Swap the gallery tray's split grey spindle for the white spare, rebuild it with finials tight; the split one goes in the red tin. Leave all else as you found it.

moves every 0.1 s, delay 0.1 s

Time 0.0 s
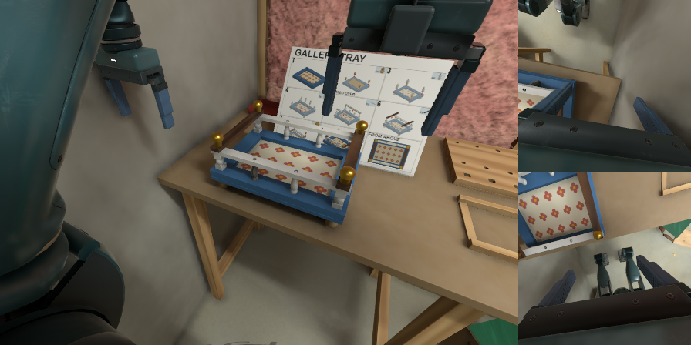C539 R536533317500600499589500455110e583490259 L444550355500600501411500545110e484479295 E527539

hold
R500497500 L500497500
R500491500e500491500 L500491500e500491500
R500483500e500482500 L500483500e500482500
R500477500e500478500 L500477500e500478500
R500474500e499478500 L500474500e500478499
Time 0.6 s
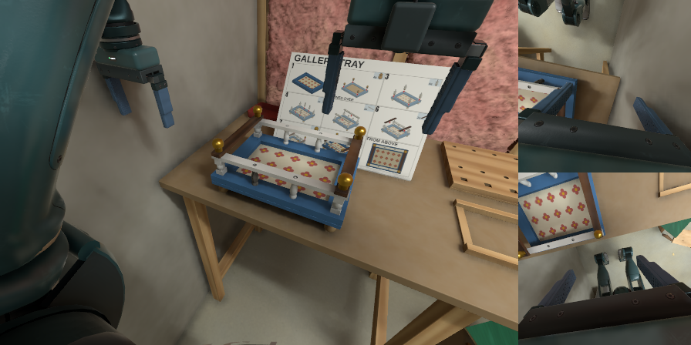C539 R536532317500600499589500455110e582490259 L444549355500600501411500545110e484479294 E527539

R500476500e499478500 L500475500e500479499
R500480500e500479500 L500479500e500480500
R500482500e500480500 L500482500e500480501
R500486500e502482501 L500487500e500481502
Re502490501 Le500489502
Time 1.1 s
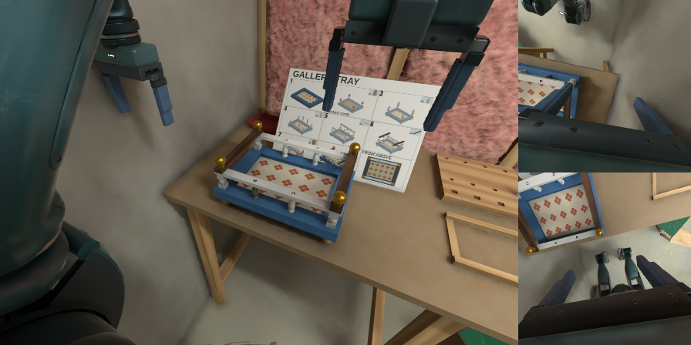C539 R536533317500600499589499455110e582490259 L444550355500600501411500545110e484479294 E527539

hold
L500500500
hold
hold
hold
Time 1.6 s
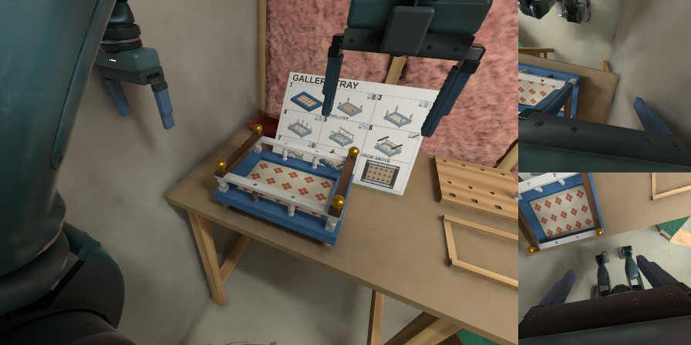C539 R536533317500600499589499455110e583490259 L444550355500600501411500545110e484479295 E527539

B502497503
B505491507
B509485511
B512480516
B515475520
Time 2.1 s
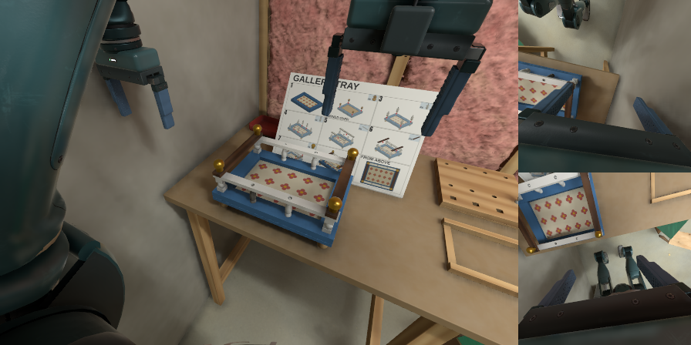C539 R536533317500600500589499455110e582490258 L444550355501600501411500545110e483479295 E527539

B517471523
B519468525
B520467527
B521467527
B520467526
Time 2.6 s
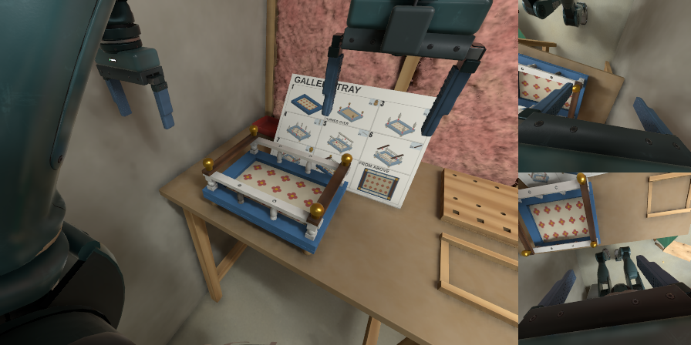C539 R536533317500600499589499455110e583490259 L444550355500600501411500545110e484479295 E527539

B519468525
B517471523
B516475521
B513479517
B509485512
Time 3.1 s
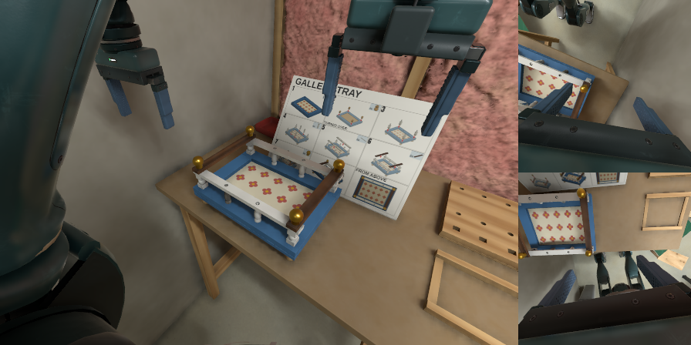C539 R536533317500600499589499455110e582490259 L444550355500600501411500545110e484479294 E527539

B505491507
hold
hold
hold
hold
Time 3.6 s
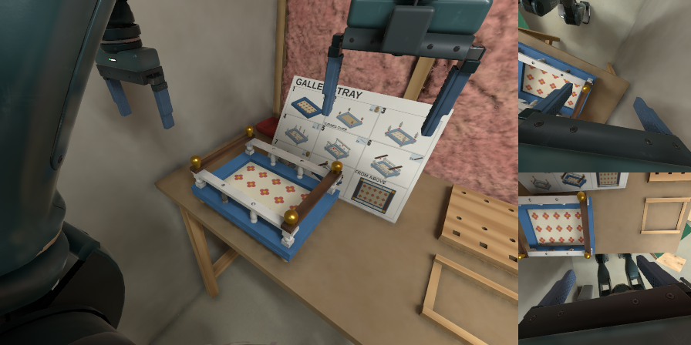C539 R536533317500600499589499455110e583490259 L444550355500600501411500545110e484479294 E527539

hold
E492501
E469503
E443505
E427507
E434506
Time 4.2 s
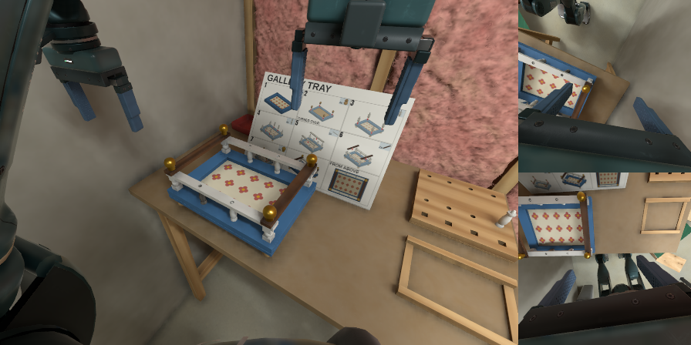C540 R518533323500600500596499473110e575490275 L420550342500600501404500527110e471478290 E516540

E457504
hold
hold
hold
hold
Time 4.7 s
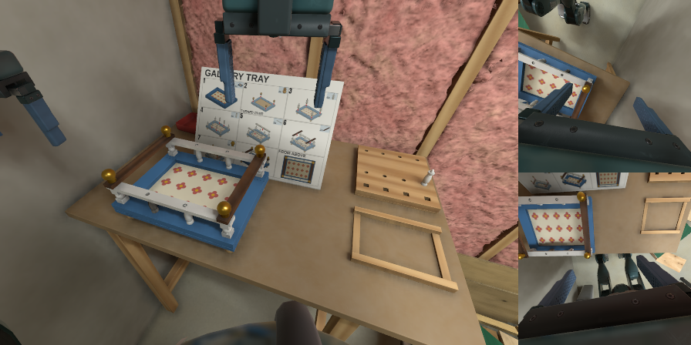C541 R504533325500600500599499488110e567490285 L404550329500600501401500513110e462478286 E507541

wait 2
R500498500500505500485 L501495519505502502485
R499495500500510500470 L502490540510505505470
R498496500500515500500 L503486553513507507500e502505505
R498498499500519500467 L504483561515507509469e500505506
R497498499500521500500 L505481564516508510500e501507509
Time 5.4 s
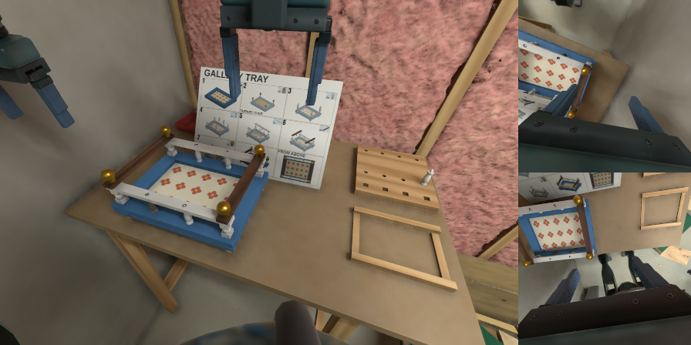C541 R503531325501600500597499474089e566488285 L405546344494599514402492519087e463480287 E507541

R497499499500521500470 L507480565516509511472e502510511
R497501499500521500500 L507480564516508513500e503512512
R496502499500521500484 L508479563516508514486e503514513
R495502498500521500500 L510477563517509515500e503516514
R495503498500520500500 L510476563517509517500e504519516
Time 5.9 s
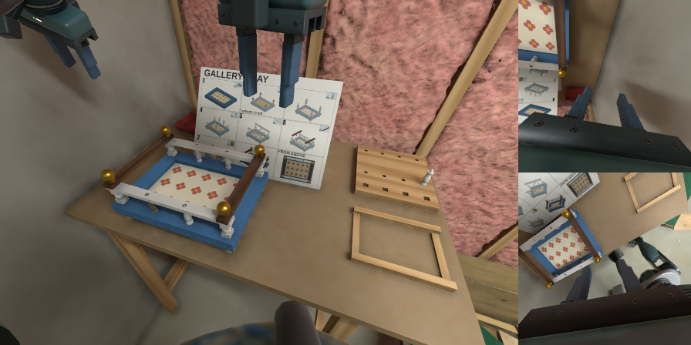C541 R501531324501600500576499434046e563485282 L409533382476585546412461527046e464488296 E507541

R495504498500520500500 L511475562517509520500e505522517
R494505498500521501500 L512474562518509524500e503523517
R494506498500521500500 L512471561519510529500
R494506498500521500500 L512468558520510535500
R493507498500521500500 L513469550519510541500
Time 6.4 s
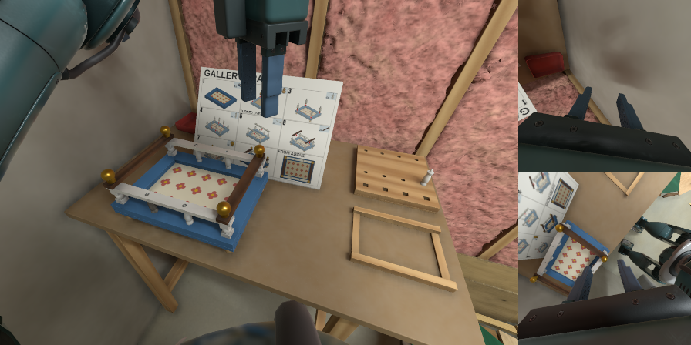C541 R498534323501600500544499410046e560483281 L416519416456549575444419520046e466503306 E507541

R493507498500521500500 L513470541516511545500
R494507497500520500500 L512473531512511546500
R494508497500518500500e493495495 L511477522509509546500
R493508498500517501500 L510481515505507545500
R494507498500517500500 L508484510501505545500
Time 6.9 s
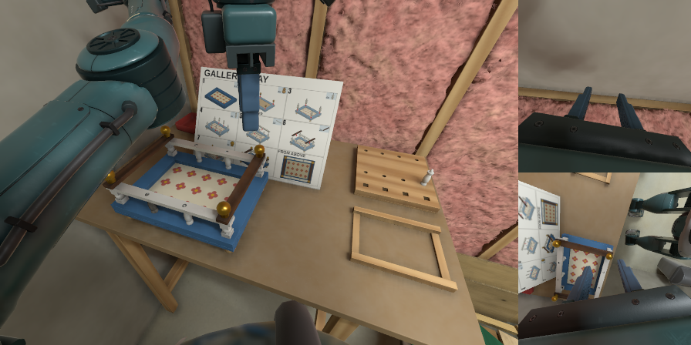C541 R495538321501600500507500400046e557481279 L422504434456490589525403502046e464527314 E507541

R494508497500517500500 L507486507499502545500
R493509498500518500500 L505488504497499548500
R493509498500520500500 L505491502496497551500
R493510498500521500500 L504491500495494552500
R493511497500520500500 L505494499495492552500
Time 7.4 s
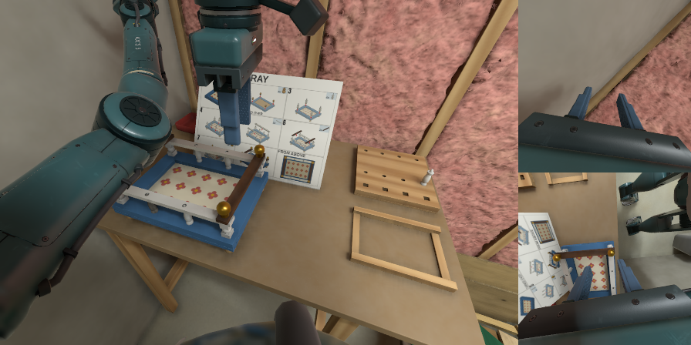C541 R491543320500600500471500404046e553481278 L424498436477464590592461507046e450543317 E507541

R493510497500520500500e490497495 L503495497496491552500
R493511497500521500500e489496494 L502499496495490552500e462515497
R492511497500521500500e489498495 L501501494495490552500e461511495
R493511498500520500500e490499496 L502503492495492552500e456508492
R493511498500521500500 L501510489494493553500
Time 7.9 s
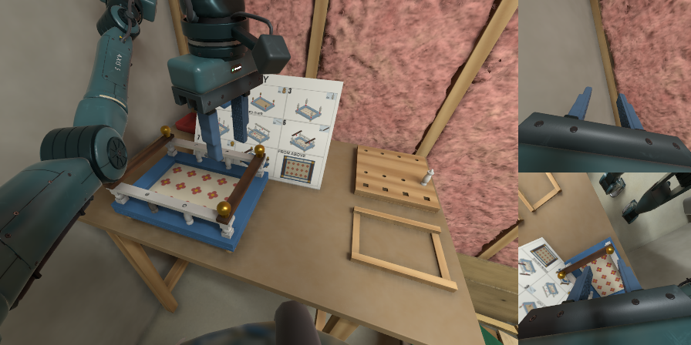C541 R487549319500600500436500423046e547479275 L426496435499461592579556524046e429550316 E507541

R493511497500521500500e494502501 L499515484493495552500
R494511498500521500500e497503503 L499525476488498551500
R494511498500521501500e496503502 L499533467483500549500
R495511498500521500500e497504504 L497541458477503544500
R495511498500521500500e497505505 L495545451472504537500
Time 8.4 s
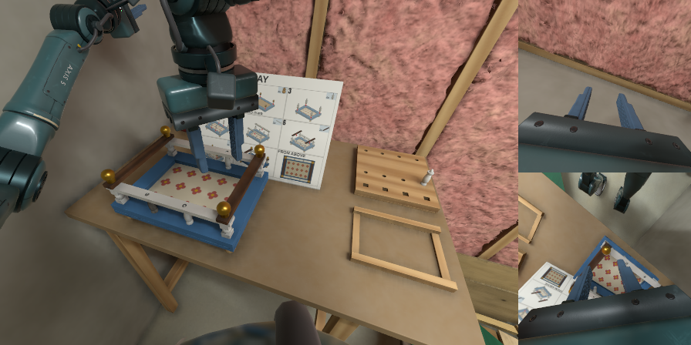C541 R484555318500600500413500451046e544480276 L425507424518487598505599512046e405553306 E507541

R495510498500521500500e498505505 L494545447470505530500
R496510498500521500500e497504503 L493543445470506524500
R496510499500521500500e497503503 L493540444470506519500
R496509499500521500500e498504504 L493539442470506516500
R497509499500520500500e499505504 L492538441471507514500
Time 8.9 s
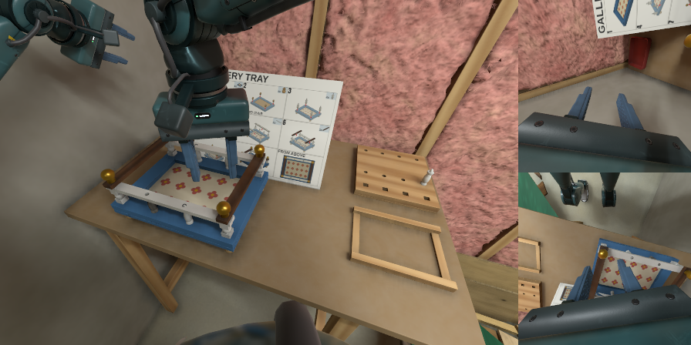C541 R481561317500600500400500494046e542483279 L422535393516554582448576460046e384546290 E507541

R498509499500520500500e500505505 L492537441471508513500
R498508499500521500500e498503503 L492536441471508512500
R499508500500519500500e499503502 L492535440471508510500
R499510500500512500500e501505505 L492535439470508509500
R499511500e502506506 L492533441470509508500
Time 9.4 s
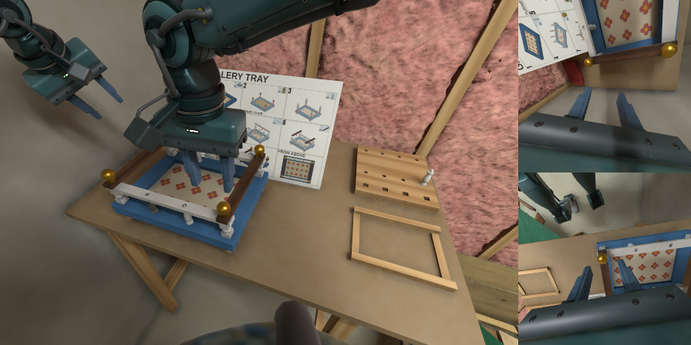C541 R480565316500600500404500528046e542485280 L417555364509589545429537440046e379544283 E507541

R500509500 L494530448471508507500e496498494
R500507500500500500500 L495524457475507506500e497494496
L497512475486504503500
R500502500 L499503491
L500500498
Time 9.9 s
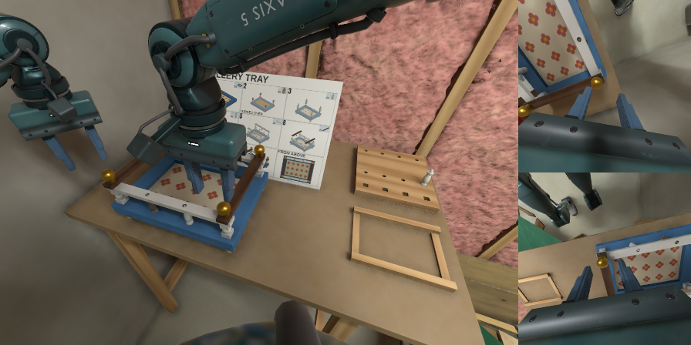C541 R480570316500600500405500532046e542487282 L414570339500600500418500442046e376543279 E507541

hold
hold
L503492502
L507487505e504493508
L510494507501500499500e504493507
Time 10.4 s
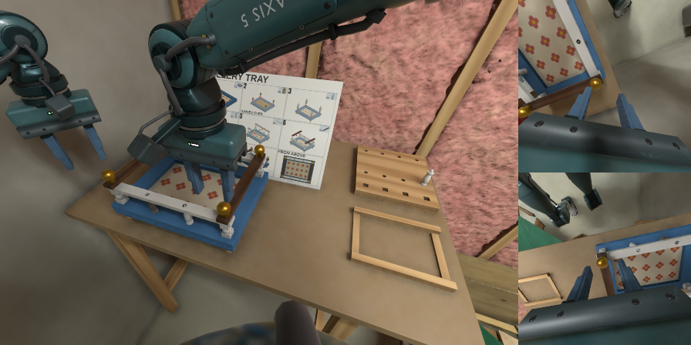C541 R480570316500600500405500532046e542487282 L415567340500600500418500442046e377541281 E507541

L510505508
L506514505
L502517502
L500511500
L500504500
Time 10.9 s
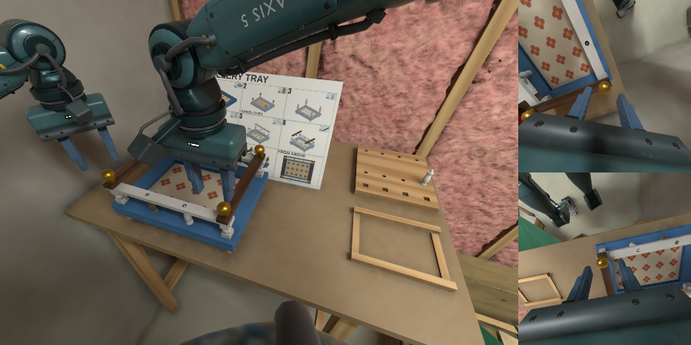C541 R480570316500600500405500532046e542487282 L418573342501600501418501442046e378542282 E507541

hold
hold
hold
R505507504 L500505500
R510515508500500500492e507510509 L500511500501500499492
R508521506e505513511 L500516500
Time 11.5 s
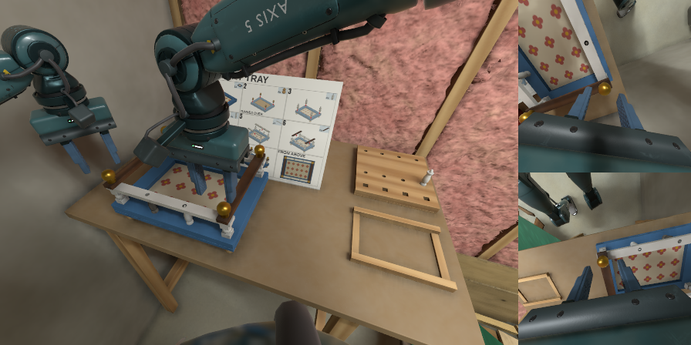C541 R482573318500600500405500532043e543489284 L418575342501600501418502442041e377543281 E507541

R502524502e502514512 L500517501
R500523500e501515512 L500516500
R500520500e500513509 L500514500
R500513500 L500510500
R500506500 L500505500
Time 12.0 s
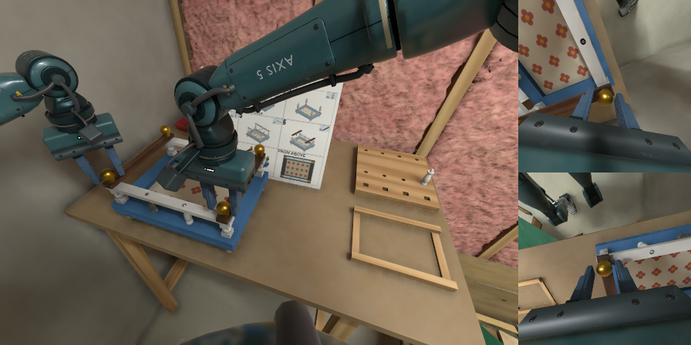C541 R483584318500600500405500532038e544495289 L418583342502600502418502442038e377545280 E507541

hold
hold
R500500500500500500479 L500500500500500500479
hold
hold
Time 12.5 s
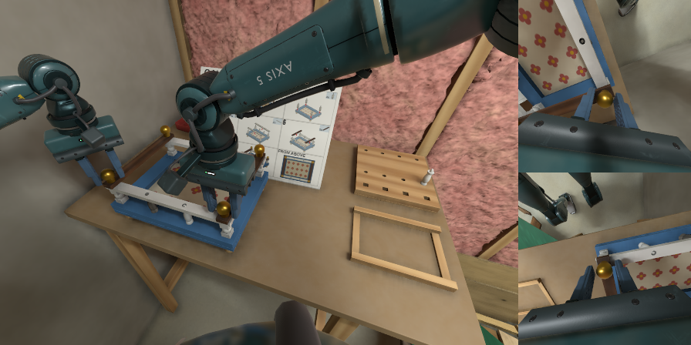C541 R483585318500600500405500532034e544496289 L418583342502600502418502442030e377545280 E507541

hold
hold
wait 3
R509500498 L509500497
R519500496500499500500 L519500494500499500500
R526500495 L526500492500499500500
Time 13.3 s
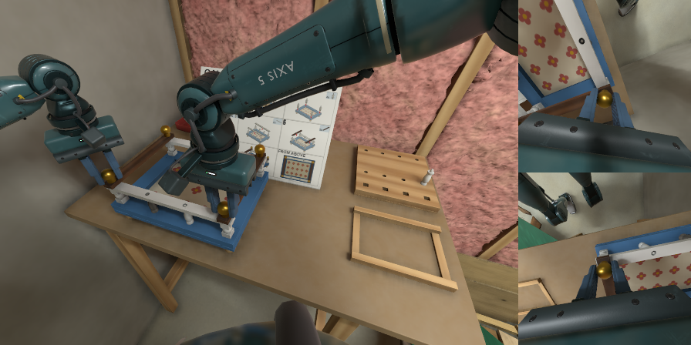C541 R486585318500600500405500531025e548494289 L421583341501600502419502442025e378545281 E507541

R528500495499498499500 L527500492500499500500
R527500495 L527500491500498500500
R527500494500498500500 L526500491
R527500494500498500500 L527500491500499500500
R527500495 L527500492500499500500
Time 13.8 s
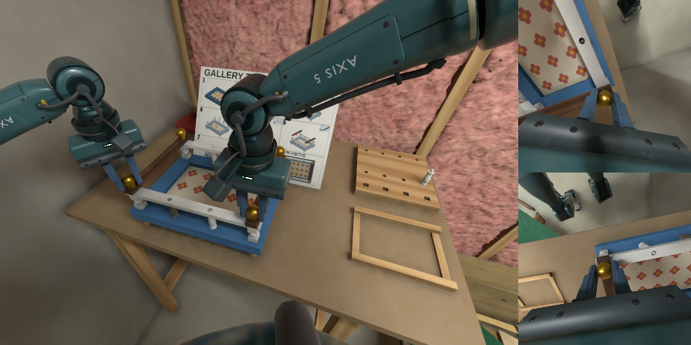C541 R500585315500600500404500528025e560490287 L434583337501600502421502439025e381547285 E507541

R527499495500498500500 L526500492500498500500
R527499495 L526500492e511499513
R526500495500498499500 L526500492500499500500
R526500496 L526500492500499500500
R527499495500498500500 L526500491500498500500
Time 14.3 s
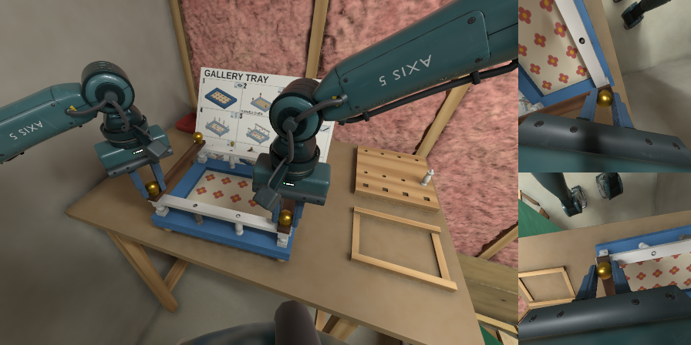C541 R514585313500600500403500525025e572488283 L448584332501600502423502436025e386548292 E507541

R527499495 L527500491
R527500495500499500500 L526500492500499500500e514498514
R526500496500498500500 L526500492500499500500e514493514
R527499495e525503490 L526500491500498500500e515494514
R526499495500499500500e530509491 L526500492
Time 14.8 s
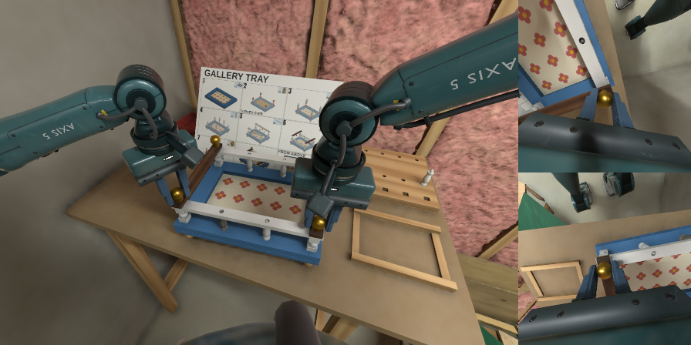C541 R529585310500600500402500521025e585488278 L462584327501600502425502434025e394547300 E507541

R523499496500499500500e529513493 L522500493500499500500
R517499497500499500500e524513496 L517500495500499499500e511496508
R510500498e516511498 L510500497e505492505
R505500499e509508499 L505500498e502492502
Re504504500 L503500499
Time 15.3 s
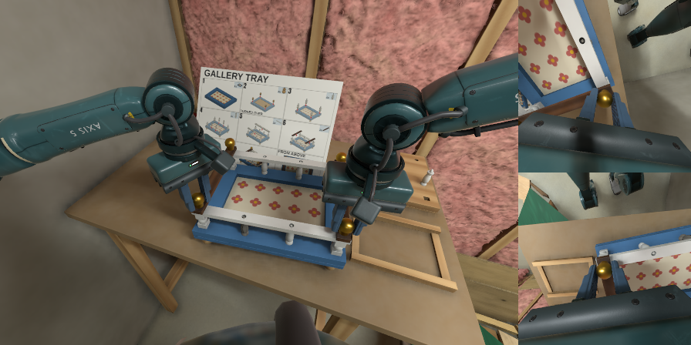C541 R538585309500600500402500520025e596494276 L471583324501600502426502432025e399544304 E507541

R501499500
L501500500
hold
R500499500500496500500 L501500500500496500500
R500499500500476500500 L501500500500476500500
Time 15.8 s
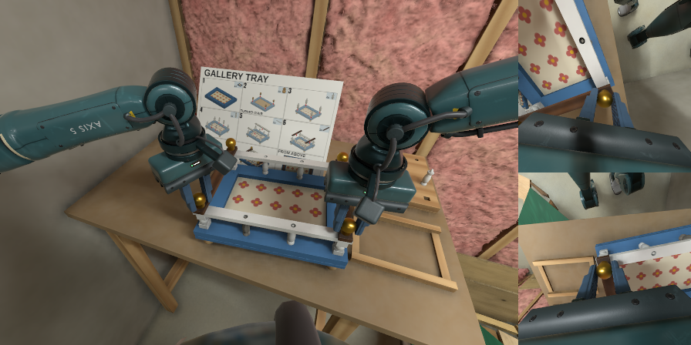C541 R539585309500600500402500517025e597494276 L471583324501600502428502431025e399544304 E507541

R500499500500455500500 L501500500500455499500
R501499500500446500500 L501500500500446499500
R501499500500444500500e507512503 L501500500500444499500
R501500500500444499500 L500500500500443499500
R500500500501444499500 L500500500500443499500
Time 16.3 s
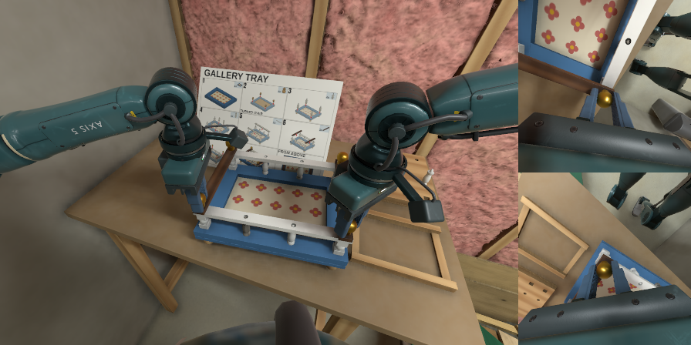C541 R538585309500600499430500428025e601501278 L471583324501600501517501401025e399544304 E507541

R500499500501444500500e506510502 L500500500500444500500
R501499500500444500500 L500500500500445500500
R501500500500445500500 L500500500500444499500
R501500500501444500500e504509501 L500500500500444499500e499497500
R500499500501443500500 L501500500500444499500
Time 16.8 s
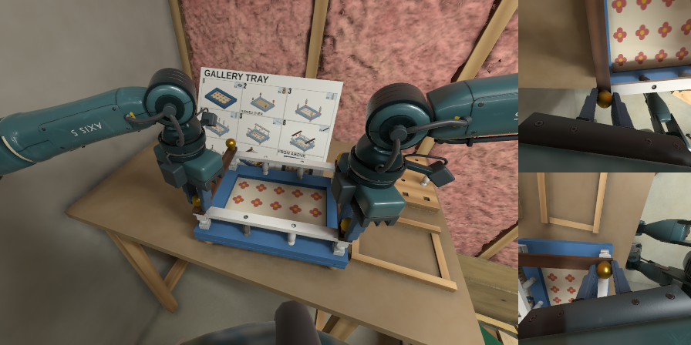C541 R538585308500600499530499405025e605508279 L471583324501600502595500468025e399544304 E507541

R500499500500445500500 L501500500500444499500
R500500500500444500500e504508501 L501500500500443499500
R501500500500444500500 L501500500500444499500
R501499500500444499500 L501500500500444499500
R501500500500444499500e502507502 L501500500500444499500
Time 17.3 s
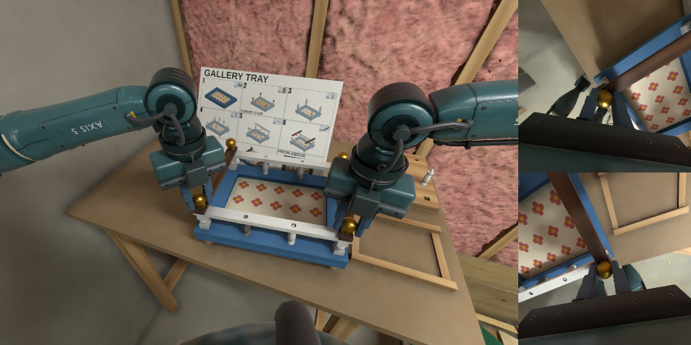C541 R538584308500600500598500480025e607513280 L471583324500600502574499568025e399544304 E507541

R501500500500444499500 L500500500500444499500
R501500500500452499510 L500500500500452499510
R501500501500491500507e499499500 L501500500500492499507
R501500501500534500500 L501500500500536500500
R500499500500553499500 L500500500500555500500
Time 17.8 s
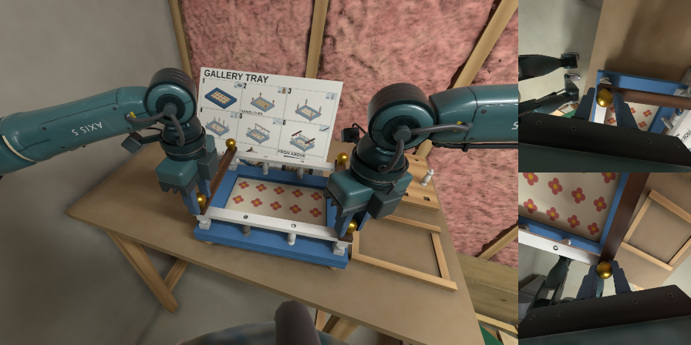C541 R538585308500600499596501526025e607515280 L471583324501600501536498593032e399545304 E507541

R500499500500556499500e496490499 L500500500500559500500e499497500
R499500500500556500500 L499500500500559500500
R499500500500556500500e496491499 L499499500501559501500
R500500500500555500500 L500500500501558501500
R500500500500555500500e498489497 L500500500500558500500
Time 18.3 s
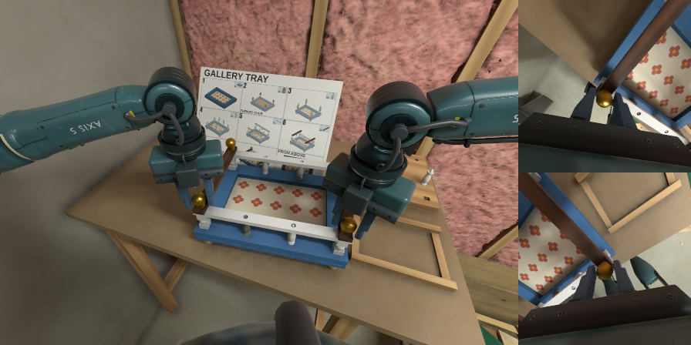C541 R539584309501600500562499421032e605509280 L471583324501600502600499497032e399544304 E507541

R500500499500556501500 L500500500500558500500
R500500500500556500500 L500500500500559501500
R500500500500556500500e495489498 L500500500500559501500
R500500500500556500500 L500500500500559500500
R499500499500556500500 L500500500500559500500
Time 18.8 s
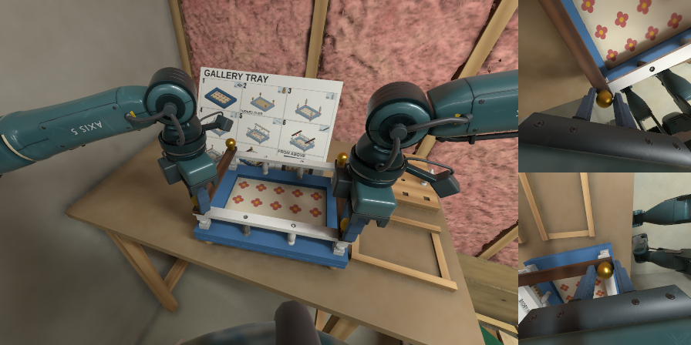C541 R539584309501600499461500408032e603504278 L471583324501600502540501409032e399544304 E507541

R499500500500556500500e493487497 L500500500500559501500
R500500500500556500500 L500500500500559501500
R500500500500556500500 L500500500500558500500
R500500500500556500500e491486496 L500500500500559500500e499497499
R500500500500556500500 L500500500500559500500
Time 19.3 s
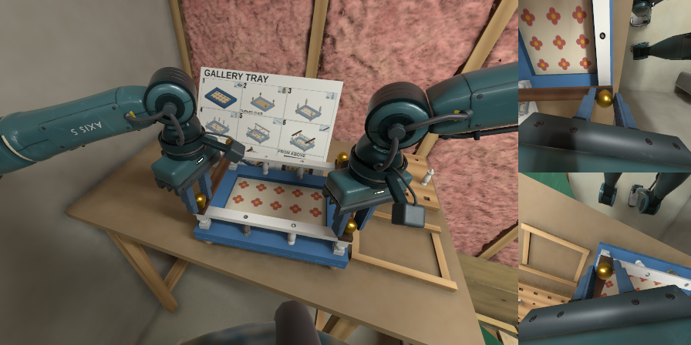C541 R538584308500600499402500480032e600499277 L471583324501600502444502417032e399544304 E507541

R500500500500556500500e495492498 L500500500500558501500
R500500500500548500488e498498500 L500500500500550501488
R500500500500507500500 L500500500500509500500
R500499500500464500500 L500500500500465499500
R500500500500445500500 L500500500500445499500
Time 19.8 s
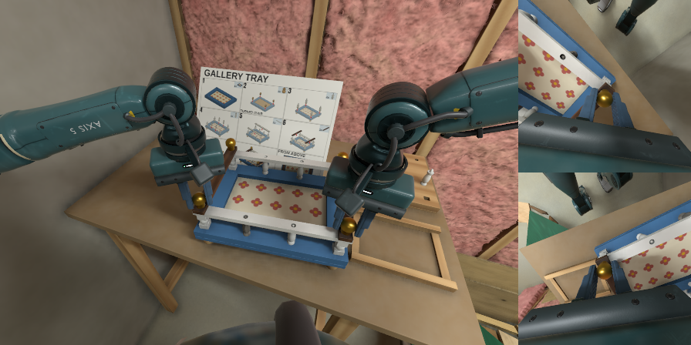C541 R539584308500600499406501535026e598495276 L471583324501600502407502463025e399544304 E507541

R500500500500441500500 L500500500500441500493
R500499500500441500493e507511502 L500500500500441500504
R501500500500441500504 L500500500500441499500
R500500500500441500500 L500500500500441499500e498498499
R500499500500441500500 L501500500500441499500
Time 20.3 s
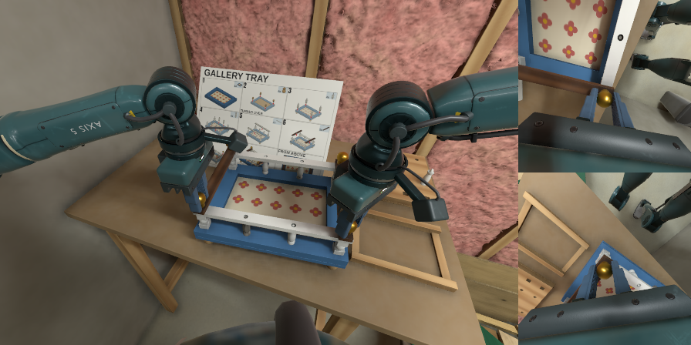C541 R538584308501600499427500431026e602503278 L471583324501600502492502400025e399544304 E507541

R500500500500441500500 L501500500500441499500
R501500500500442500500e504510501 L500500500500442499500
R501500501500442500500 L500500500500441499500
R500500501500441500500 L500500500500441499500e500498500
R500500500500441500500e502508502 L501500500499441499500
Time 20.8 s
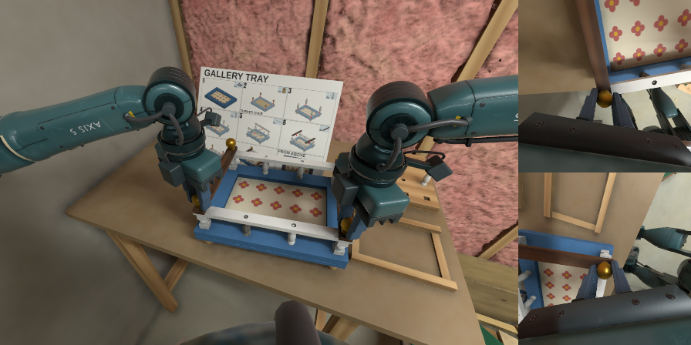C541 R539584308501600499530499405026e605509279 L471583324501600502587500450025e399544304 E507541

R500500500500442500500 L501500500499442499500
R500500500500441500500 L501500500500441499500
R500500500500441500500e503507501 L501500500500441499500
R501500500500441500500 L501500500500441499500
R501500500500442500500 L500500500500442499500
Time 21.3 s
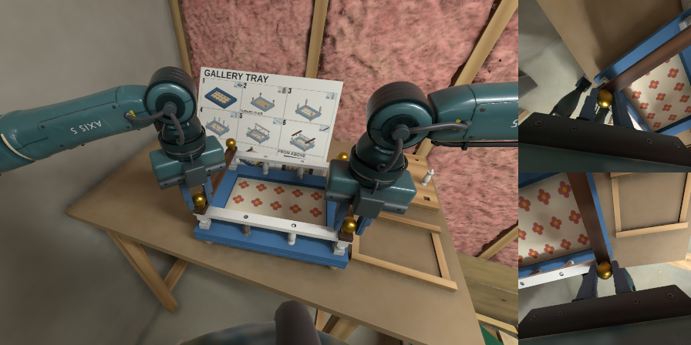C541 R538584309500600500600500497026e607515280 L471583324501600501576499565025e399544304 E507541

R501500500500441499500e501506501 L500500500500441499500
R501500500500445499500 L501500500500445499500
R500500500500466499500 L501500500500466500500
L500500501500488500500
R500500500500498499500
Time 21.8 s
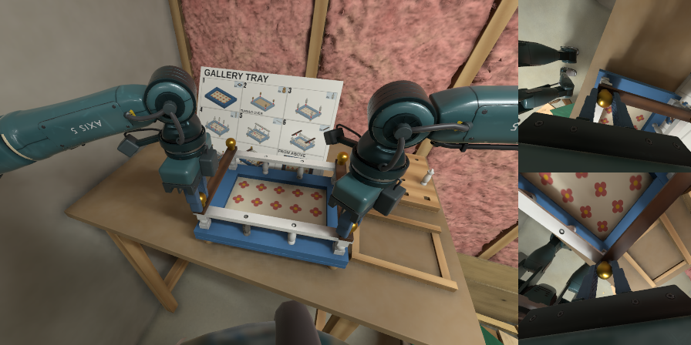C541 R538584308500600500575500566026e608518281 L471583324501600501511499599025e399544304 E507541

L500500500
R501500500500500500500
hold
hold
R500500500500524500510e498494500 L500500500500525500510e499496500
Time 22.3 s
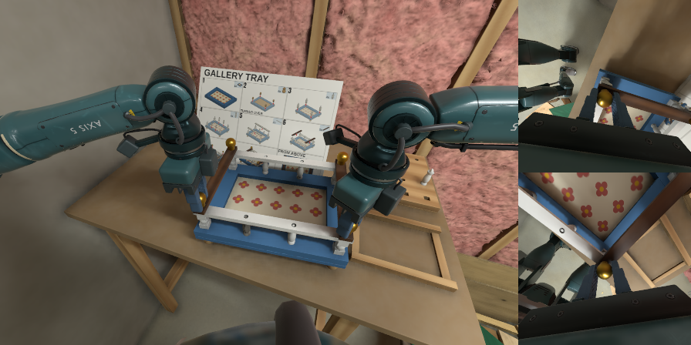C541 R538584308500600500575500566026e608518281 L471583324501600501511499599025e399544304 E507541

R500500500500548500507 L500500500500550500507
R500500500500557500500 L500500500501558501500
R500500500500557500500e497492499 L500501500501558501500
R500499500500557500500 L500500500500559500500
R499499500500557500500 L500500500500559500500
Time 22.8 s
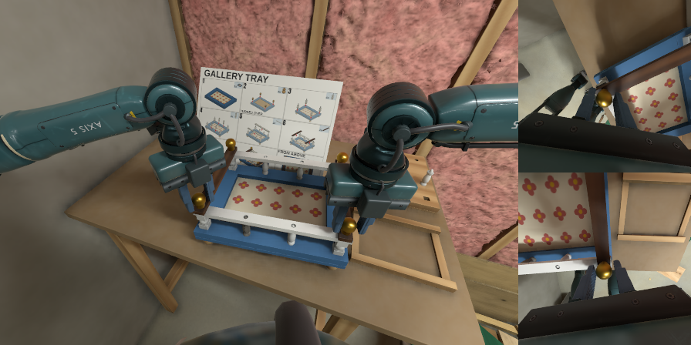C541 R539584308501600500596499471033e607514280 L471583324501600502591498541032e399544304 E507541

R499500500500557500500e497491499 L500500500500559501500
R500501500500557500500 L500500500500559501500
R500500500500557500500e497491498 L500500500500558500500
R500500500500556501500 L500500500500558500500
R500500500500556500500e497489497 L500500500500559500500
